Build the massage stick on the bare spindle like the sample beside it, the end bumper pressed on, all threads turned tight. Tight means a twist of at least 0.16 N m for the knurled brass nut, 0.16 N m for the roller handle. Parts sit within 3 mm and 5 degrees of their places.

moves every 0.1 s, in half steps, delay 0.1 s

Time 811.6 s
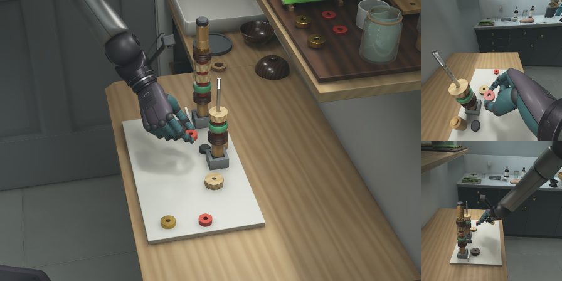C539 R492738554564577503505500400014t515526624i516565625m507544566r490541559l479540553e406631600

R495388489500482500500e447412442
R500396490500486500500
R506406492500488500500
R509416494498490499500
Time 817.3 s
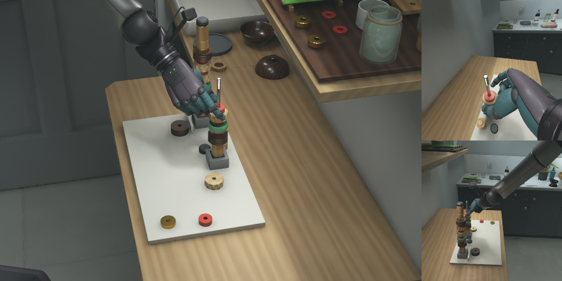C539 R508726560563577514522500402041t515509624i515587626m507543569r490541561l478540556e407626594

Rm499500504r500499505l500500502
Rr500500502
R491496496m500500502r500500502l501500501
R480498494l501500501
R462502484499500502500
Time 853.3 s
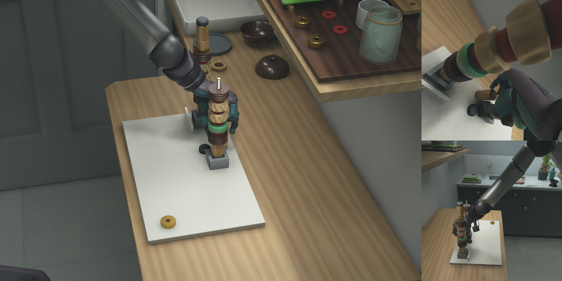C539 R511754575509594467596500528023t515520624i515573626m507543574r490540566l479539560e426634574

Rt501511500i501487500
Rt501501500i501496499
Rt501507498i501490497m500500499r500501498l500500498
Rt501513496i502485495m500500497r500500497
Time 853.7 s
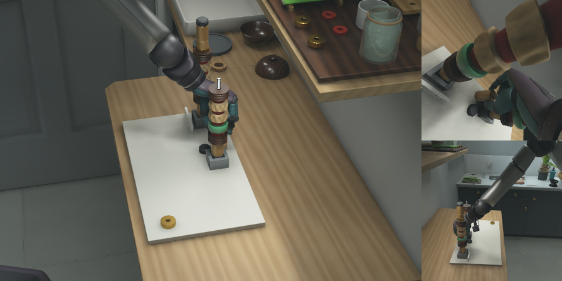C539 R511753575509594467596500528014t515526625i515565626m507543574r490540566l479539560e426633574

R496496499t501516495i502485495r500500497l501500497
R493486500t502518495i503483494m500500497r500500497
R483476503m500500497r500500497l501501498
R468468505t501517496m500500497r500500497l501500498
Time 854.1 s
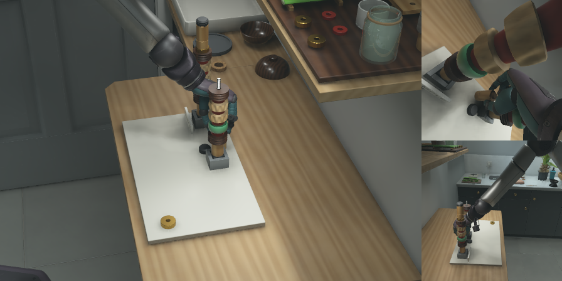C539 R510753575509594467596500529012t515527624i516564626m507544570r490540562l479539556e426633574

R446470502i502483495m500500497r500500497l500500498
R424478494
R413492479m500500497r500501497l500500498
R415504461
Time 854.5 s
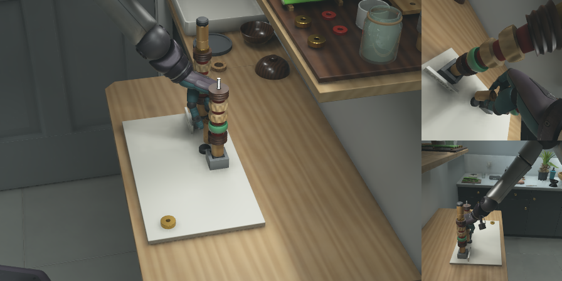C539 R500748575509594467596500528012t515527625i515564626m507544566r491540558l479540554e421625571

R426510449t502517495m500500497l500501498
R437512443
R448512445m500501498r499501499
R458510447
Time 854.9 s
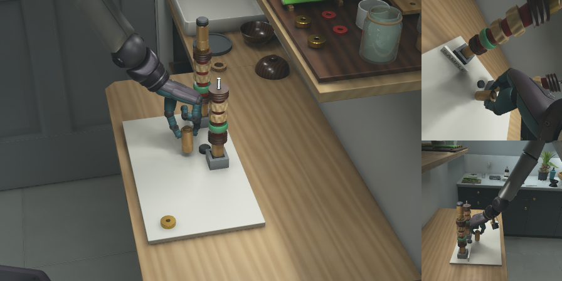C539 R490750567509594467596500528012t515527624i515564626m507544563r491541557l479541552e421622562

R467510453r499501499l500501499
R472510459
R480512469
R486512481
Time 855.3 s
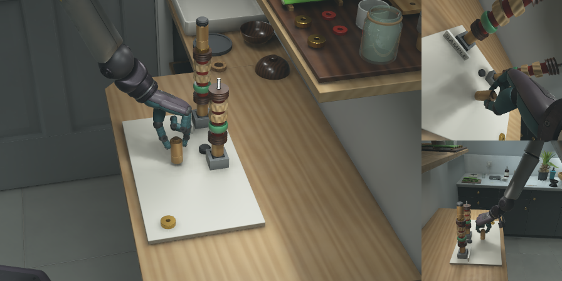C539 R484752560509594467596500529013t515527624i515564626m507545563r490542556l478542551e422621552

R492510490
hold
hold
hold
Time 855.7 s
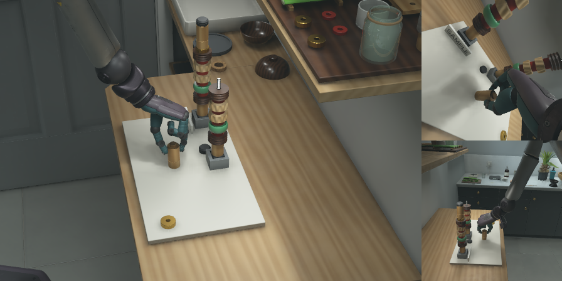C539 R483754559509594467596500529012t515527624i515564626m507545563r490542556l478542551e423622551

Rt500513497i502487496r500501500
Rt500504499i501495499
Rt500499500i500501500r500499500
Rt501497500i500503500r500499500
Rt501495500i500505500
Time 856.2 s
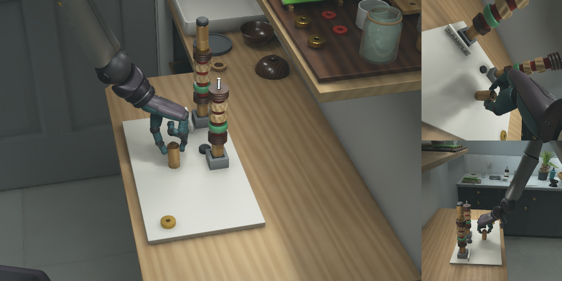C539 R483754558509594467596500529016t515525624i515567626m507545563r490542556l478542551e423622551

Rt500491500i500510499m500499505r500500503l500499504
Rt500496500i500507499m500498507r500499504l500499503
Ri500503500m499499508r500499507l501498506
R497498501m499500506l501499503
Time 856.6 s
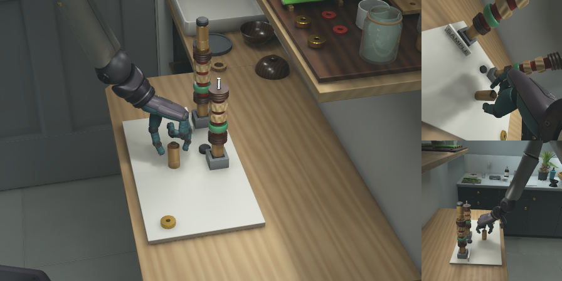C539 R483754558509594467596500529025t515519624i515575625m507543568r490541559l478540554e423622551

R496498509i500499500m500501504r500500502l500500503
R495496521m500500502r500500502l500500502
R500494543497494498500m500500502r500500502
R510492560495486497500r500500502
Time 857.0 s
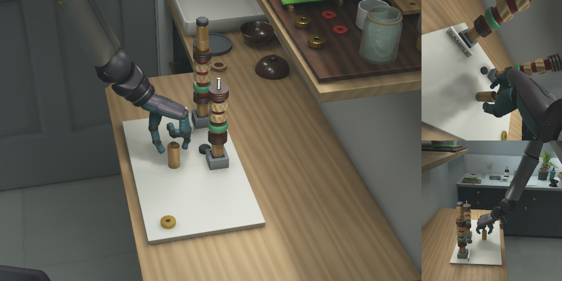C539 R483753562510594467596500529024t515519624i515574625m506543574r490540564l478539558e423622554

R530492566492480497500r500500502l501500501
R549494563491476496500e509518540
R559500548491476496500
R561506534493478495500
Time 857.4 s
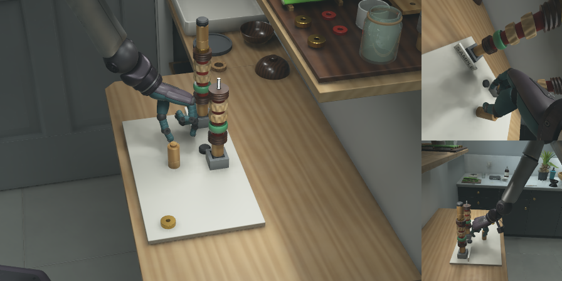C539 R490753572516592464591500541024t515519624i515574625m506543574r490540566l479539559e424624561

R553510522495484497500
R544514510497490498500
R528514502497494498500
R517514497
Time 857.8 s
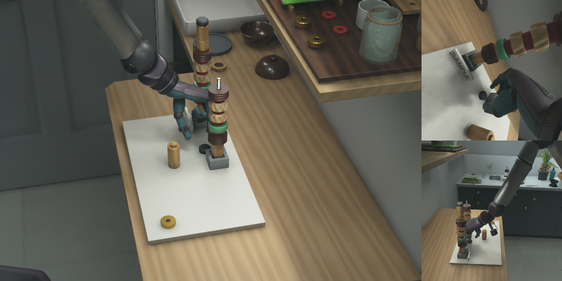C539 R498754575519591463588500547024t515519624i515574625m506543574r490540566l479539559e426627563

R507510497
hold
hold
hold
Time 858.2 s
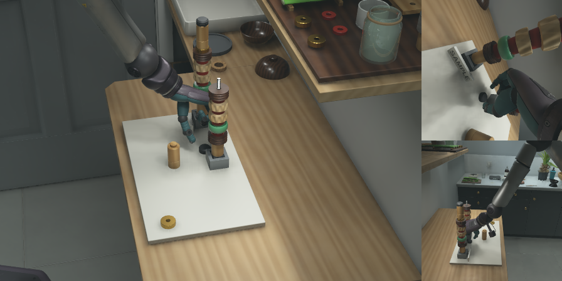C539 R500756574520591462588500548024t515519624i515574625m506543574r490540566l479539559e428630563

hold
R497508493
R498518489
R500526486
R502528487
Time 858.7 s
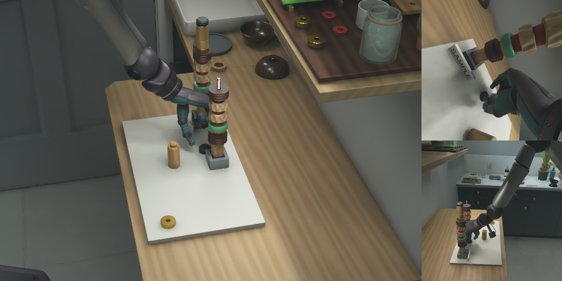C539 R500758573520591462588500548024t515519624i515574625m506543574r490540566l479539559e429631562

R502524489
R501518491
R500512493
hold
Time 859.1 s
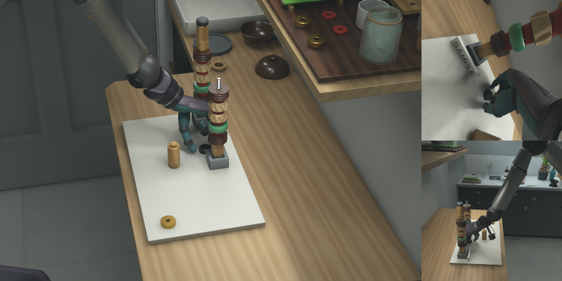C539 R500763572520591463588500548024t515519624i515574625m506543574r490540566l479539559e432635560

hold
hold
Rt500512500i500488500
hold
Rt500512500i501487500
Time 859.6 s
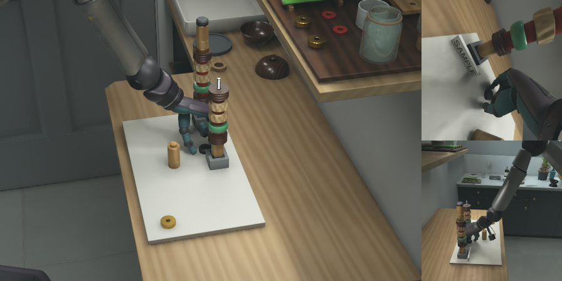C539 R500763572520591463588500548016t515525625i515569626m506543574r490540566l479539559e432635559

Rt501503499i501497499
Rt501506498i501492498m500500499r500500499l500500499
Rt501512496i502486495m500500497r500500497l500500497
Rt502516495i503482494
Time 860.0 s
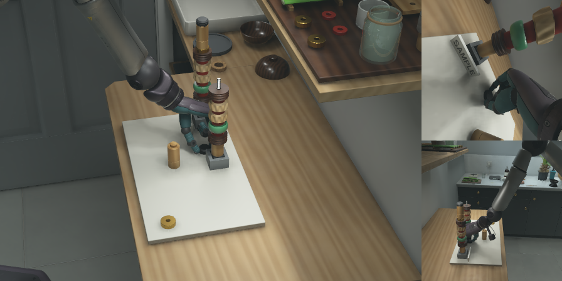C539 R500763572520590463588500548012t515527625i515566626m506543574r490540566l479539559e432635559

Rm500500497r500500497l501500497
R497494498t502516495m500500497r500500497
R496486499m500500497r500500497l501501498
R492474502t501514497i502486496m500500497r500500497l500500498
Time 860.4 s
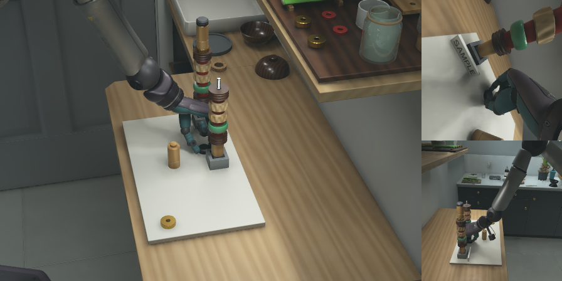C539 R500763572520591463588500548011t515528624i515565625m506543570r490540561l479540555e432634559

R482462505t500509498i501491498m500500497l500500498
R467462506t501508498i501492498m500500497r500501497l500500498
R450472509m500500497l500501498
R443490512m500501498
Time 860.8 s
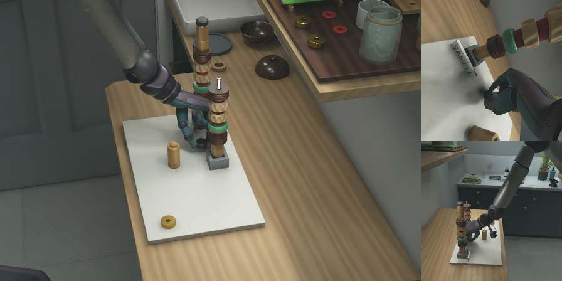C539 R498758572520591463588500548012t515527624i515565626m507544566r490540559l479540553e429630560

R448510513r500502499
R460522509e509512494
R474530506e516520491
R484528502e517522492
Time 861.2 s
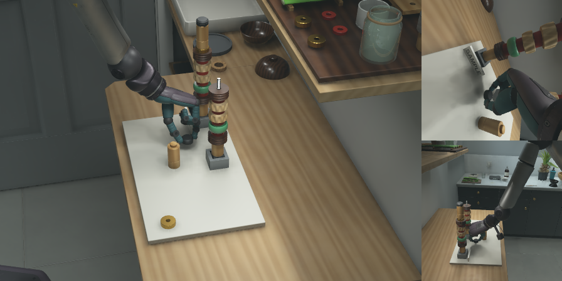C539 R489759575520590463588500548013t515527624i515565626m507544564r490542557l478541552e428629560

R491522499e514520497
R496514499e510514500
Re506508499
hold
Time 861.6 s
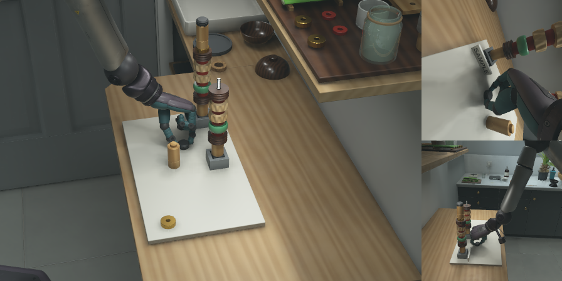C539 R488762575520591463588500548013t515527624i515565626m507544564r490543557l478541552e430632560

hold
Rt500506499i501494499
Rt500502500i500498500
Rt500499500i500501500
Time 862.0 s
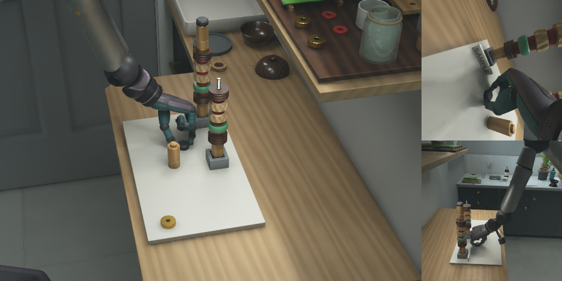C539 R488763575520591463588500548013t515527624i515565626m507544564r490543557l478541552e430632560

Rt500497500i500503500
Rt500496500i500506500
Rt500491500i500511500m500498503r500500503l500498502
Ri500512500m500499506r500500504l500499505
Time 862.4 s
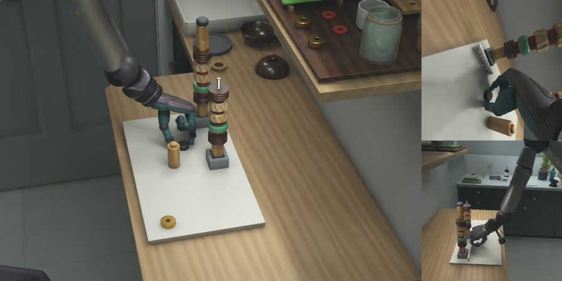C539 R488763575520591463588500548021t515521625i515570625m507544565r490543558l478540552e430632560

Rt500496500i500510500m500499507r500499503l500499505
Rm500501506r500497504
Rr500498504
R498498499t500501500i500499500m500501502r500499505l501500503
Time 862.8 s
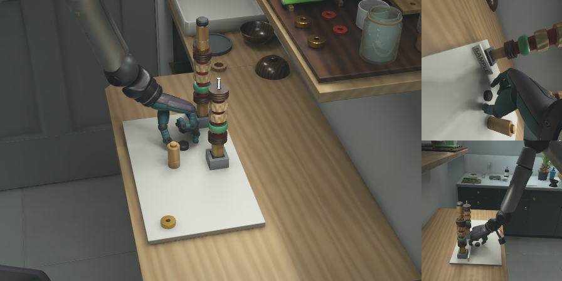C539 R488763575520591463588500548029t515517624i515579625m507544573r491540563l478539557e430632560

R497492501t501508499i501494499r500500502l501500502
R495484504t501514498i501488499m500500497r500501498l500501499
R491470506504498501500t501516497i501485498r500500497l501500497
R487456505508496503500t499494501i499503501m500500501r500500501l500500501
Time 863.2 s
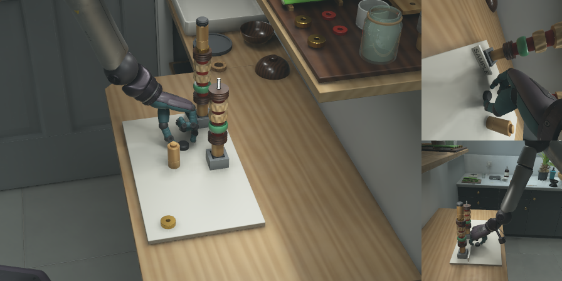C539 R488761576520591463588500548011t516530623i516568624m507544571r491541563l479540557e429630560

R482438498516492508500t499489502i499508501l500500502
R477426487523488513500l500500502
R476422464528484516500
R475426444530484520500
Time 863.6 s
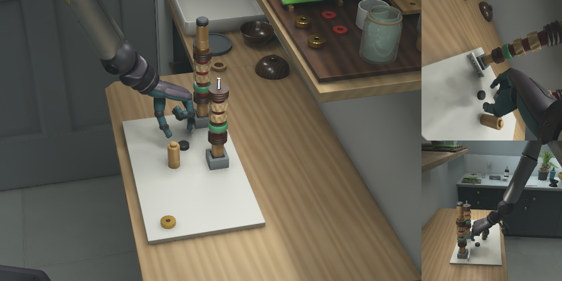C539 R485750575516595474585500553025t515519625i515575625m507544574r491540566l479539559e423621548

R480438430526486518500
R484452428521488515500
R490466440513492509500
R493478457
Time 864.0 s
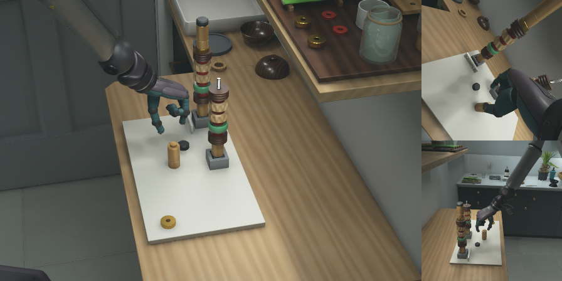C539 R482743566510599487581500558026t515519625i515576625m507544574r491540566l479539559e417617530

R495488475503498502500
hold
hold
hold
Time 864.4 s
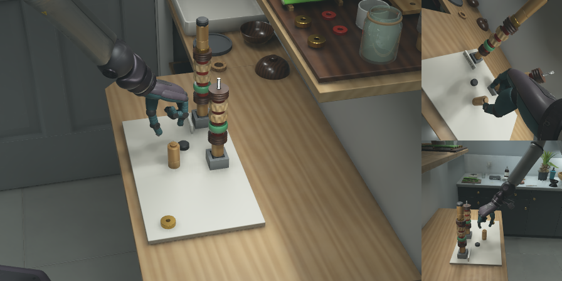C539 R481741562508599489580500560026t515519625i515576625m507544574r491540566l479539559e414617521

hold
Rt500499500i500501501m500499501
Rt500492501i502508502m499500511
Rt500482501i504516501m498510532
Rt501478500i507524499m499540546
Rt501479497i506521497m501559536
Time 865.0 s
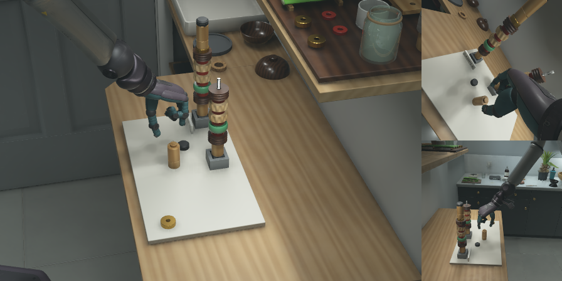C539 R481741562508599489580500560039t514510626i517585627m506544589r491540566l479539559e414617521

Rt500486497i505512497m502550516
Rt500492498m501524502
Rm500508499
hold
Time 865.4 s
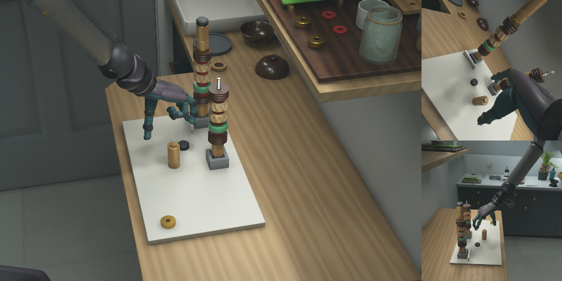C539 R481741562508599489580500560096t515488623i523601626m506604626r491540566l479539559e414617521

Rm500502500
R498500492t500512501i500491499m500488500
R499500480
R499502458502500501500t500514501i500491499m500488500
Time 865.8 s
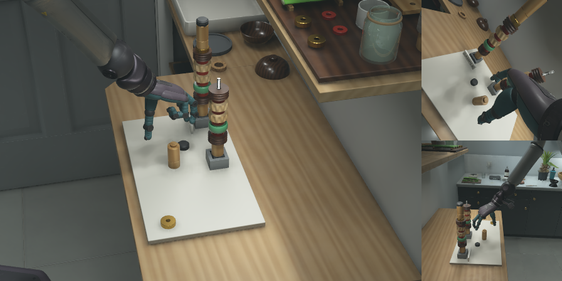C539 R481741561508599489580500560088t515495624i524595626m506599625r491540566l479539559e414617521

R501504435505500503500t500513500i500489500m500488500
R502508409508500506500t500512500i500494500m500488500
R504512384510502507500t500505500i500495500m500495500
R502518369512502508500i500499500
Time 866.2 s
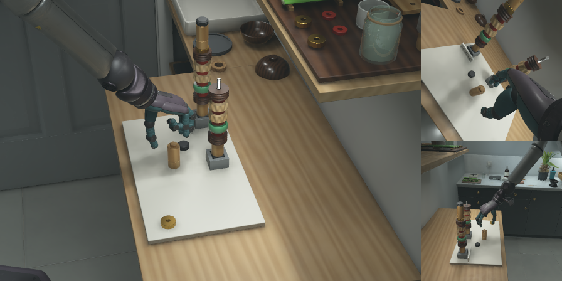C539 R482742548506600492580500559059t515510624i524585625m506583625r491540566l479539559e410621507

R503522361512502508500t500505500i500496500m500498500
R502524366510502507500t500502500i500498500
R502526376508504506500t500505500i500497500m500497500
R501528392507504505500t500499500i500499500m500499500
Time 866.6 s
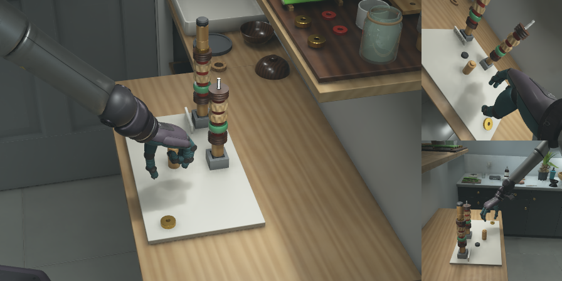C539 R482746526501600498581500558054t515513624i524582625m506582625r491540566l479539559e403630489

R500532408i501500500
R500534425502502501500i500501500e489540463
R499534444502502501500
R499532463
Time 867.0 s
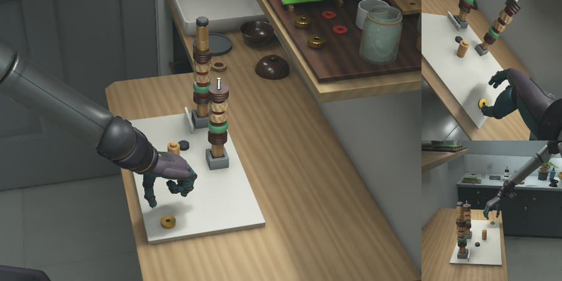C539 R483752513500600500582500557054t515512624i524582625m506581625r491540566l479539559e401638482

R499526480500502500500
R498520492
hold
hold
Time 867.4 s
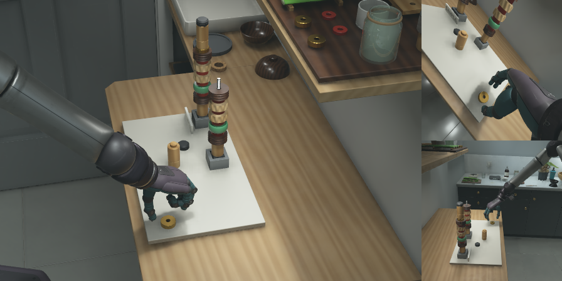C539 R483756510500600500583500556055t515512624i524582625m506581625r491540566l479539559e401641480

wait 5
R499498502
hold
hold
R498518503t500505500i500495500m500495500
R495536504
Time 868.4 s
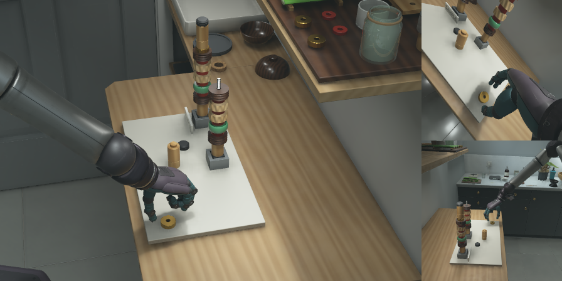C539 R483756510500600500583500556053t515513625i524581625m506580625r491540566l479539559e401641480

R495542504t500505500i500495500m500495500
R496534502t500504500i500495500m500495500
R497520501t500504500i500495500m500495500
Rt500504500i500495500m500495500
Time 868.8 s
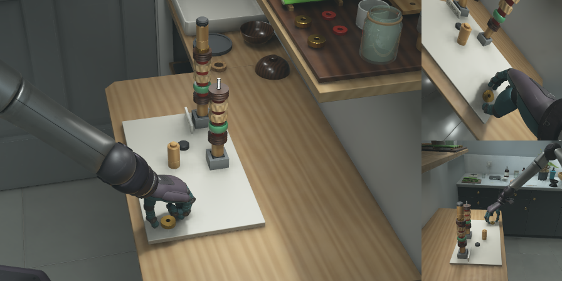C539 R482762511500600500583500556039t515519625i523574625m506573625r491540566l479539559e403646478

Rt500504500i500495500m500495500
Rt500504500i500495500m500495500
R499500502t500505500i500495500m500495500
Rt500505500i500495500m500495500
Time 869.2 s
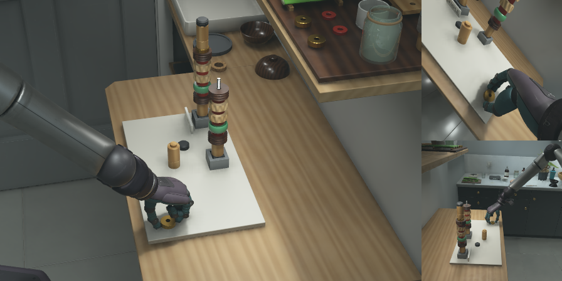C539 R482763510500600500583500556030t515523625i523568625m506568625r491540566l479539559e403646478

Rt500506500i500495500m500498500
R499498502t500501500i500495500m500500499
R499490502t500507498i500498499m500497498
R501476503t501514496i499496498m500493497r499500498l500500498
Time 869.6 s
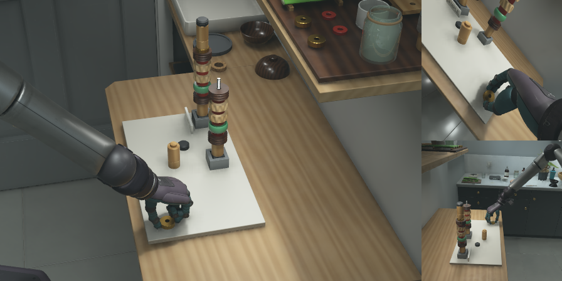C539 R482762511500600500583500556027t515523625i524564626m506566625r491540566l479539559e403646478

R503454509500494500500t501516496i499495498m500493498r500500497
R506432519500486500500t501514497i499494498r500500497l501500497
R514412533500476500500t501514497i499493498m500492498r500500497
R522396546500468500500t501516496i499492498m500491497r500500497l501501498
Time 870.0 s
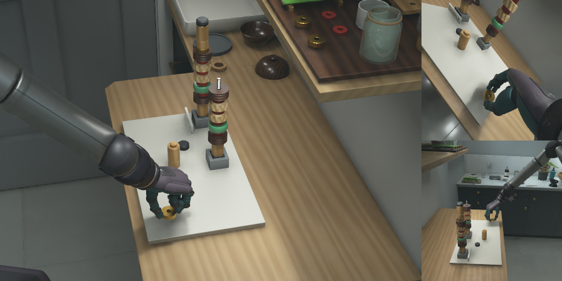C539 R484753513500600500579500561025t515525624i524565625m506566625r490540562l479539556e402640481

R530388559500460500500t501518495i499491498m500490497r500500497l500500498
R533384569500456500500t501519495r500500497l500500498
R535386572500452500500m499490496l500500498
R536390575500452500500i498492497r500501498l500501498
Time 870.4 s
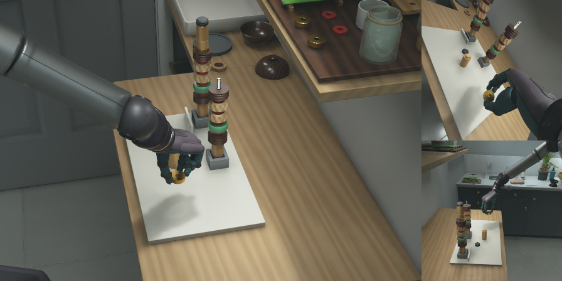C539 R488737522500600500565500576024t515526624i524564625m507565626r490540559l479540554e403634486

R536394575500452500500
R536398578500450500500
R540398580500450500500t502519495r499501499l500501499
R540398583500452500500
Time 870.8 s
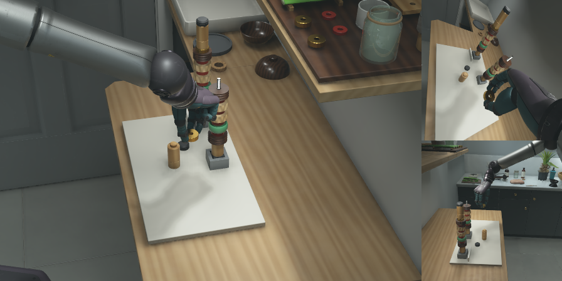C539 R496718536500600500538500593024t515525624i523564625m505565625r490541557l479541552e409630494

R540402583500454500500
R539410582500458500500r500501499
R536422578502464501500
R532434570502472501500
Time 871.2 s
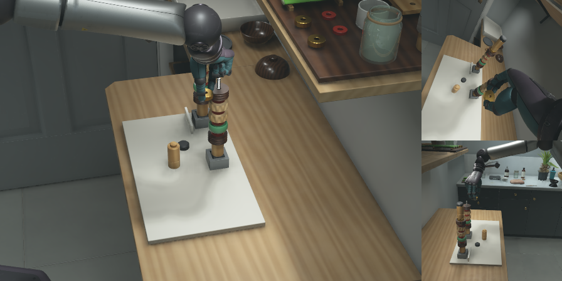C539 R502704548500600499516501599024t516525624i523564625m505565625r490542556l478541551e416631501

R527448560500480500500
R524462550501486498500
R517478538
R512490528500496500500
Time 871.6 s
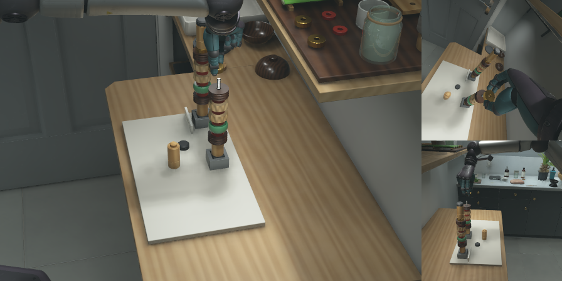C539 R507696558500600500505500600024t516525624i523564625m505565625r490542556l478541551e423634510

R506496516500498500500
hold
hold
Rt500519495r500501499
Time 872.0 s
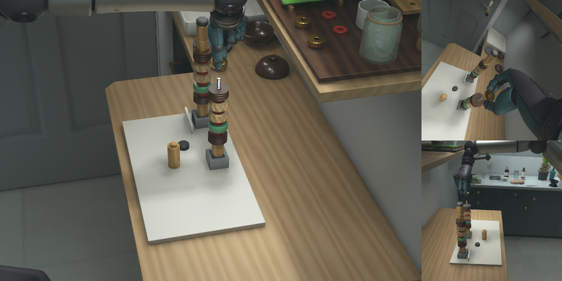C539 R508696561500600500503500600024t516525624i523564625m505565625r490542556l478541551e426635513

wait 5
R497498498
hold
hold
R495508497
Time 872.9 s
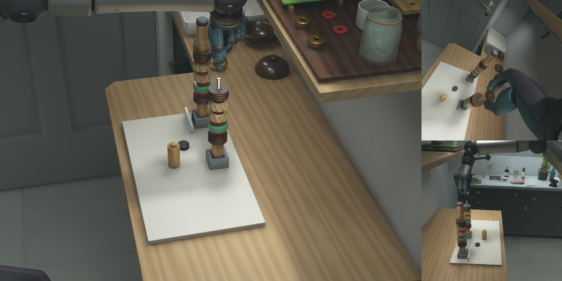C539 R508696560500600500503500600024t515525624i523564625m505565625r490543556l478541551e426635512

R494518498
R492528497
R494532498
R494532498
